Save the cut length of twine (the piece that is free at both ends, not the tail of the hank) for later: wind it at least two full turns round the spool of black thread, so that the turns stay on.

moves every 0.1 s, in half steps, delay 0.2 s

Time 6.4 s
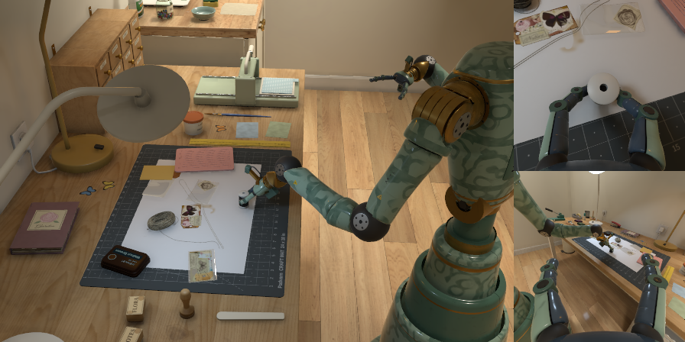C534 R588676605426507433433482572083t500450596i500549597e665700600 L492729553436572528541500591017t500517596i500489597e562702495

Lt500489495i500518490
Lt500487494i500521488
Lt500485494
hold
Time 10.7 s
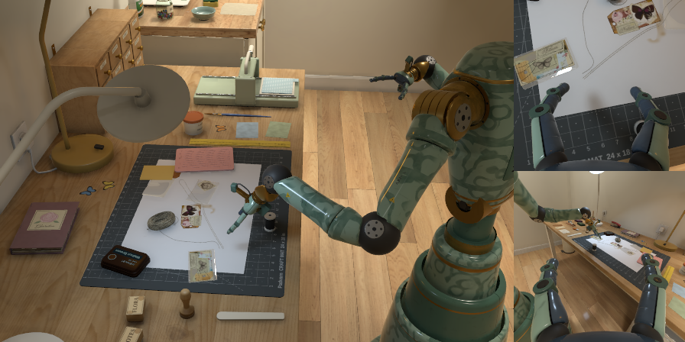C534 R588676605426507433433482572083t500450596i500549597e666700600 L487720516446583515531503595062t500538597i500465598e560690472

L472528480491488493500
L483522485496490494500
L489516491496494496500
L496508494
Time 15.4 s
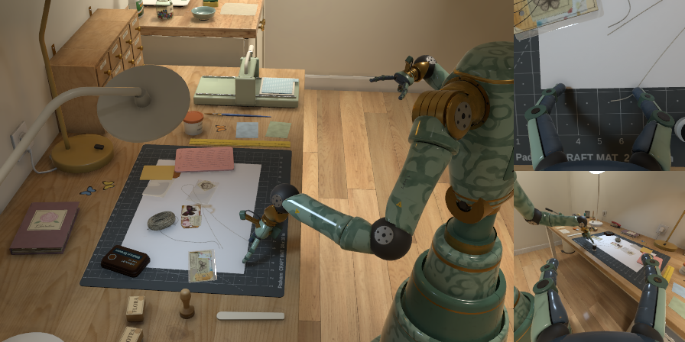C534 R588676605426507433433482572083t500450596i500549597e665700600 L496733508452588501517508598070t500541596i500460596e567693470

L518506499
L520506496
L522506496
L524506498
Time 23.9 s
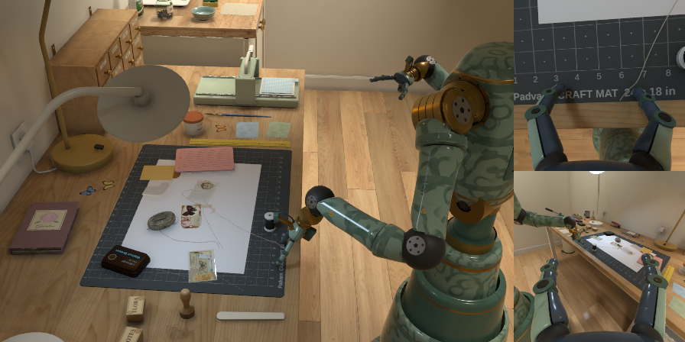C534 R588676605426507433433482572083t500450596i500549597e665700600 L515733506452588501517508598070t500541595i500460596e582693463

L510504497
L510504497
L510504497t500499501
L510506497
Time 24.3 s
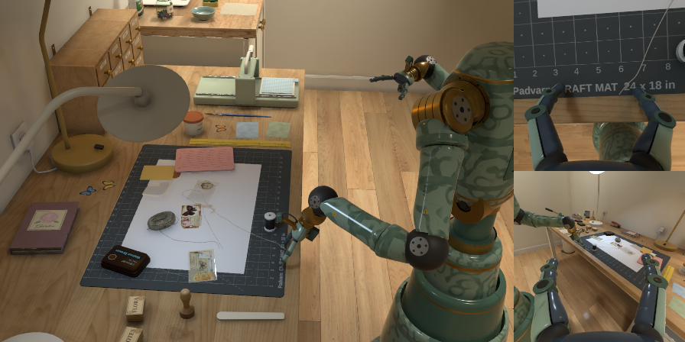C534 R588676605426507433433482572083t500450596i500549597e665700600 L517733506452588501517508598070t500541595i500460596e584693463

L508504497t500499501
L506504498
L508504497
L510504497
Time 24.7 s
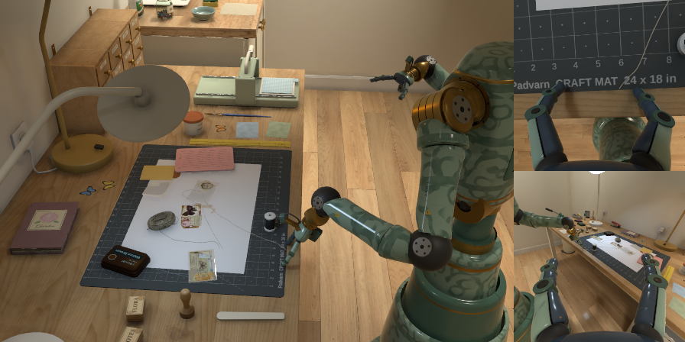C534 R588676605426507433433482572083t500450596i500549597e665700600 L518734506452588501518508598070t500541596i500460596e585693462

L512504497
L512504497
L514504497
L512504497
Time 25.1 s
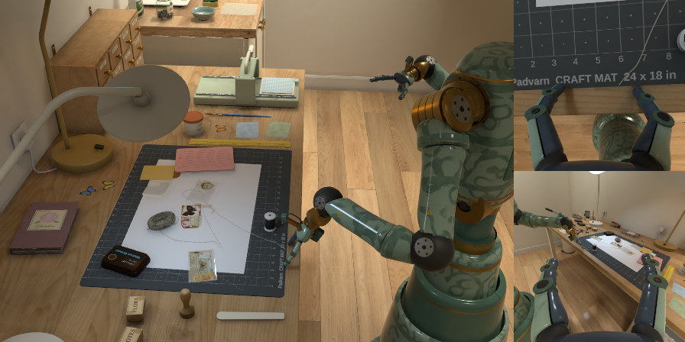C534 R588676605426507433433482572083t500450596i500549597e665700600 L519734506452588501517508598070t500541596i500460596e586693462

L508504499
hold
L504504498
hold
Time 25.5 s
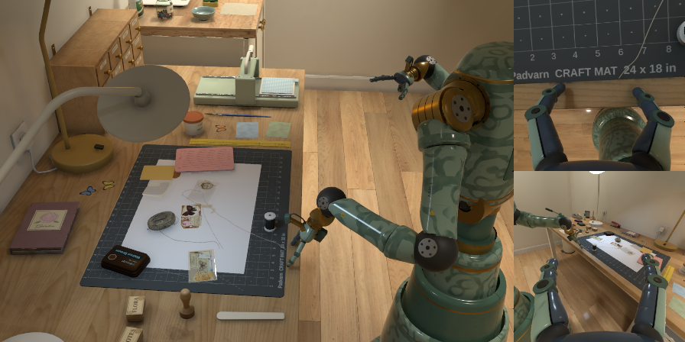C534 R588676605426507433433482572083t500450596i500549597e665700600 L521734506452588501517508598070t500541596i500460596e587693462

L502502498
L500492498e488494497
L492484499t500501500
L476480500498500500500t500501500
L464484501498500500500
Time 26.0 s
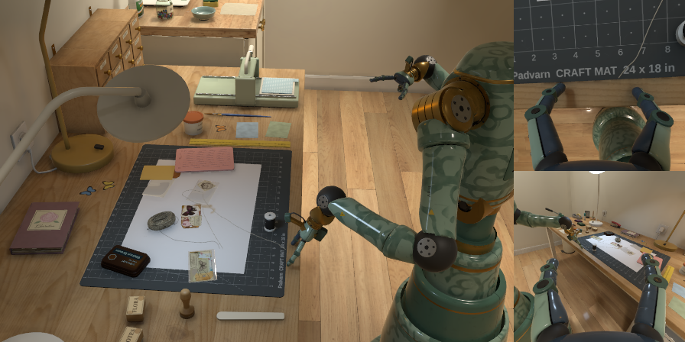C534 R588676605426507433433482572083t500450596i500549597e665700600 L521733506452588501517509598069t500540596i500460596e587692461

L466492501
L474500500498500500500
L486500499
hold
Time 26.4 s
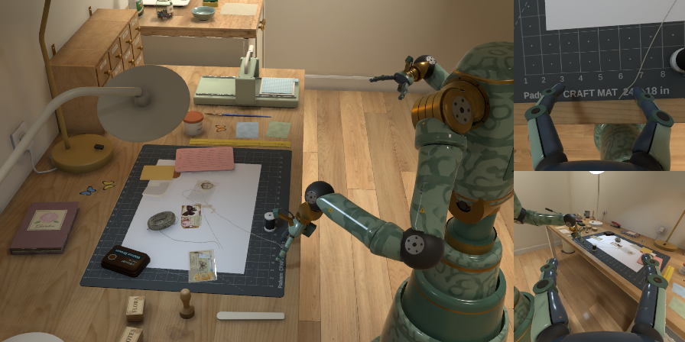C534 R588676605426507433433482572083t500450596i500549597e665700600 L514731506452588500517510598070t500541596i500460596e581692462

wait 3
L502500500
L502502500
hold
hold
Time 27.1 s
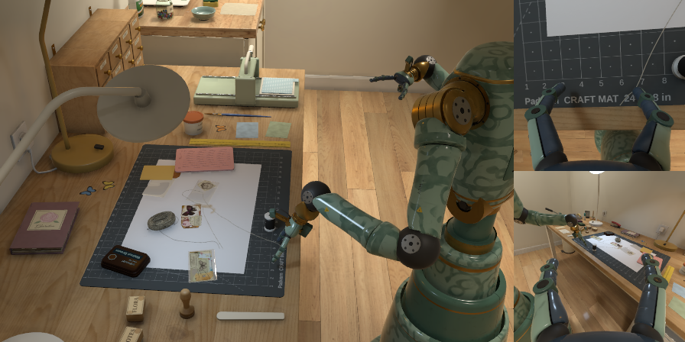C534 R588676605426507433433482572083t500450596i500549597e665700600 L513731506452588499517510598070t500541596i500460596e579692463

hold
L504502498
L504506496502500500500
L502508496
L502506498
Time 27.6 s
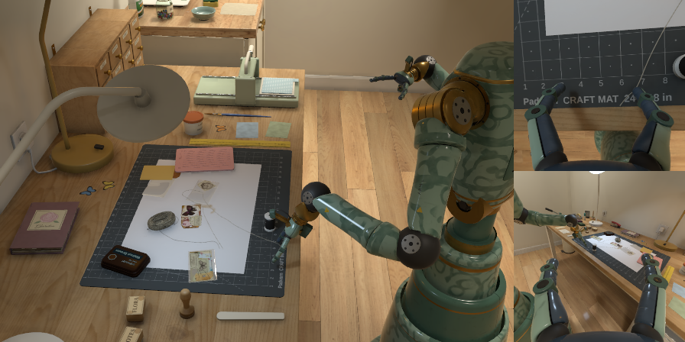C534 R588676605426507433433482572083t500450596i500549597e665700600 L513731506452588499517510598070t500541596i500460596e580692463

L502504500
L502504500
hold
hold
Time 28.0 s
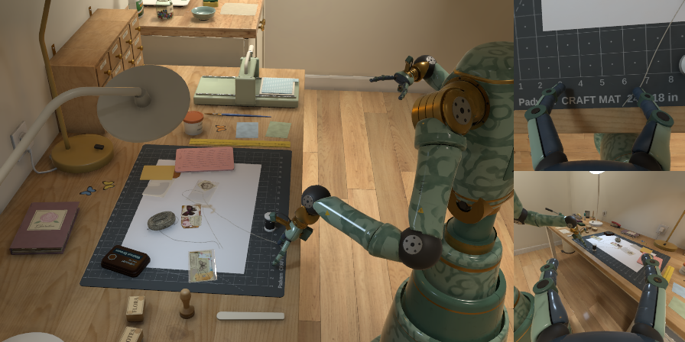C534 R588676605426507433433482572083t500450596i500549597e665700600 L513733506452588500518509598070t500541596i500460596e580693463

L502502498
L504504496
L506504496t500500499
L510504497
L514502497
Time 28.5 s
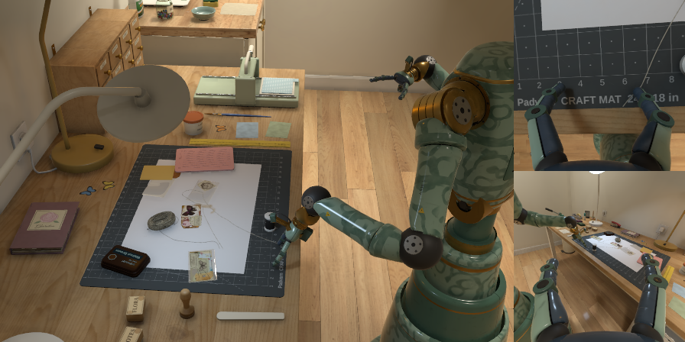C534 R588676605426507433433482572083t500450596i500549597e665700600 L513733506452588501517509598071t500541596i500460596e581693463

L516502499t500499500
L514502499
L512502497t500499501
L510502497
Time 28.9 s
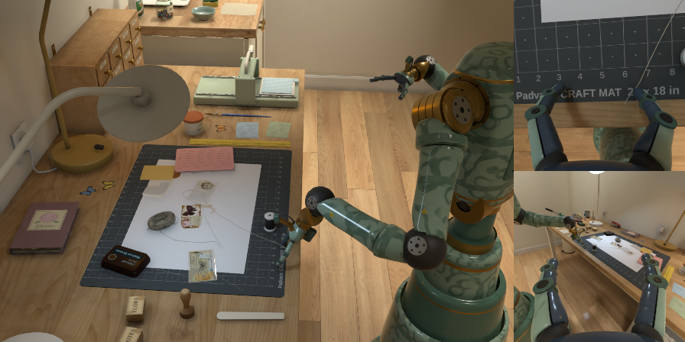C534 R588676605426507433433482572083t500450596i500549597e665700600 L515733505452588501517509598070t500541595i500460596e582693463

L510502497
L510504497t500499501
L508504499
L510506499498502498500
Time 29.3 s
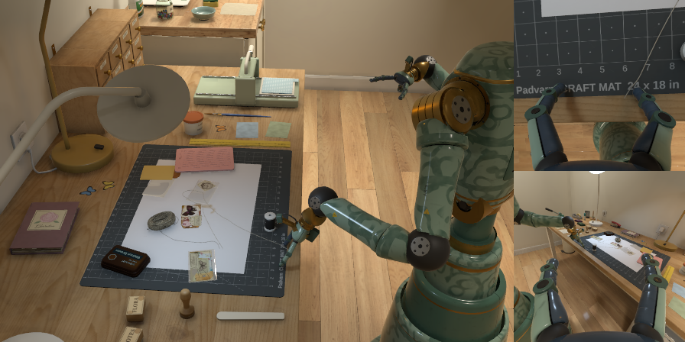C534 R588676605426507433433482572083t500450596i500549597e665700600 L517733505452588501517509598070t500541595i500460596e584693462

L510506497
L510506497
L508504497e500496496
L510504497
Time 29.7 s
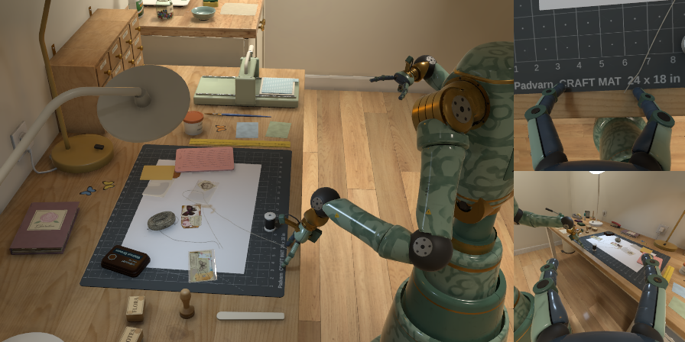C534 R588676605426507433433482572083t500450596i500549597e665700600 L518734505452588501518509598070t500541596i500460596e585693462

L510502497
L512502499
L514502499
Lt500499500
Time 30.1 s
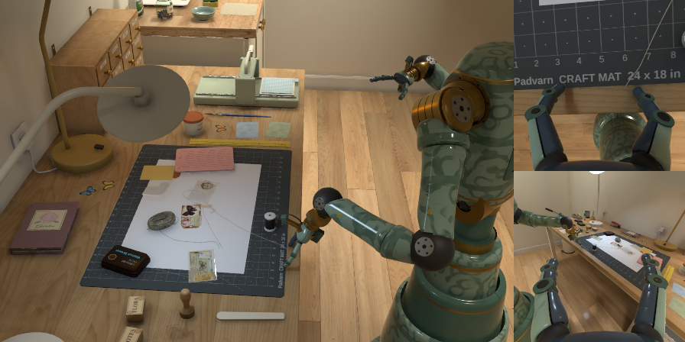C534 R588676605426507433433482572083t500450596i500549597e665700600 L519734505453588501518509598070t500541596i500460596e586692461

L506504498
hold
hold
L500494498
L494484499
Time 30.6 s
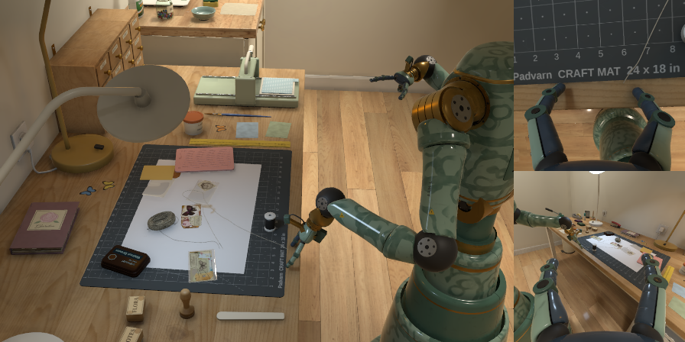C534 R588676605426507433433482572083t500450596i500549597e665700600 L521734505452588501518509598070t500540595i500460596e587692461

L476480506
L463484513t500501500
L459492515
L461498515e459502515
